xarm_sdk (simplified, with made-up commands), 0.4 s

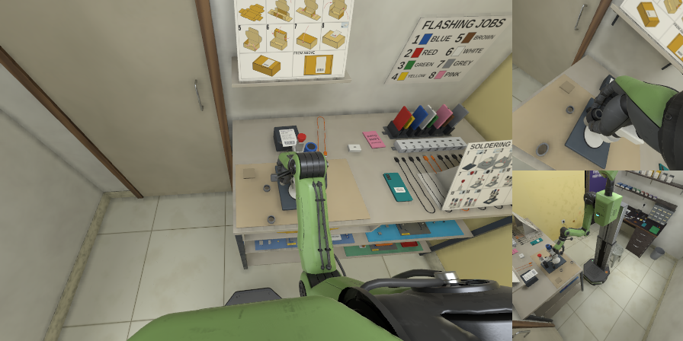R 503 -145 228, -1 0 -100, 100 4 -1, 22, tips 15 27 124, 24 64 125, 5 65 125, -10 43 56. Base. Camera 122 -8 822, 57 -6 -82, -11 -99 0
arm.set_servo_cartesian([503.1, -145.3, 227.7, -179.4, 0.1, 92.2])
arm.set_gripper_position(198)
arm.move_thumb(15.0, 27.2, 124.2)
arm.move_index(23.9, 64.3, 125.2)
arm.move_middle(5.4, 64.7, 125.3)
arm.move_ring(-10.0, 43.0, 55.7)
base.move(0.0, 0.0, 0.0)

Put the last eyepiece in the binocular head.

arm.set_servo_cartesian([468.4, -175.2, 311.6, -178.7, 0.6, 85.1])
arm.set_gripper_position(69)
arm.move_thumb(16.1, 44.1, 119.5)
arm.move_index(23.0, 56.0, 123.4)
arm.move_middle(5.4, 56.1, 122.2)
arm.move_ring(-10.0, 43.0, 55.6)
